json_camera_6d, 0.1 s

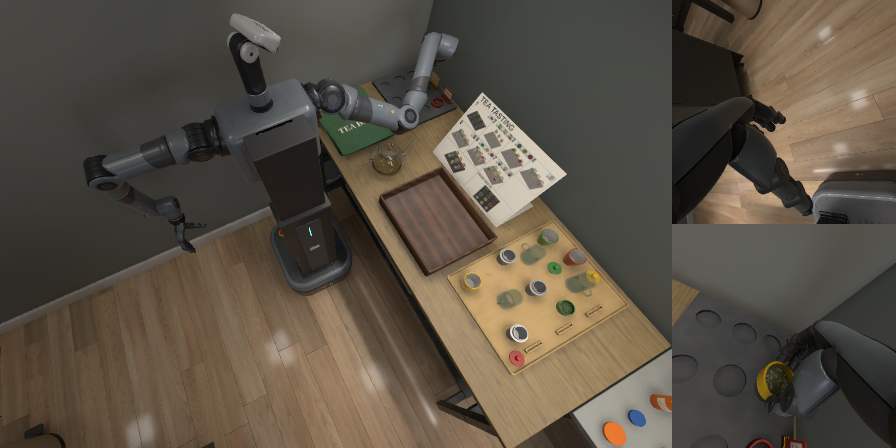R 405 -684 1417, 6 44 90, -13 -89 45, 44, tips 16 12 123, 26 74 125, 6 73 125, -14 43 56. L -643 58 1450, 55 27 79, 52 -85 -7, 96, tips 17 13 122, 29 -106 123, 6 -107 125, -18 -107 121. Base. Camera 2000, -4 -41 -91
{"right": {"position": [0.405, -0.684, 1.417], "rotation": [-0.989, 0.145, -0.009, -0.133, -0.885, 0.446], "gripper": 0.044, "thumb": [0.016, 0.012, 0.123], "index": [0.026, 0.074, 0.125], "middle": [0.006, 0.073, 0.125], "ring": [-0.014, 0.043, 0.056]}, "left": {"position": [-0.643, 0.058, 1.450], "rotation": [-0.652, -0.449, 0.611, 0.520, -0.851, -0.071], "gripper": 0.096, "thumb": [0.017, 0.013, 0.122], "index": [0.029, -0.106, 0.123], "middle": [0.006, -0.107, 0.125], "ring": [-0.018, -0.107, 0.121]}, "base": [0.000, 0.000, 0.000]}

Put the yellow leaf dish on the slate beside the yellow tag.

{"right": {"position": [0.418, -0.687, 1.455], "rotation": [-0.962, 0.268, -0.057, -0.266, -0.860, 0.435], "gripper": 0.030, "thumb": [0.017, 0.030, 0.121], "index": [0.026, 0.065, 0.124], "middle": [0.006, 0.064, 0.123], "ring": [-0.013, 0.043, 0.056]}, "left": {"position": [-0.643, 0.058, 1.450], "rotation": [-0.652, -0.449, 0.611, 0.520, -0.851, -0.070], "gripper": 0.096, "thumb": [0.017, 0.013, 0.122], "index": [0.029, -0.106, 0.123], "middle": [0.006, -0.107, 0.125], "ring": [-0.018, -0.107, 0.121]}, "base": [0.000, 0.000, 0.000]}
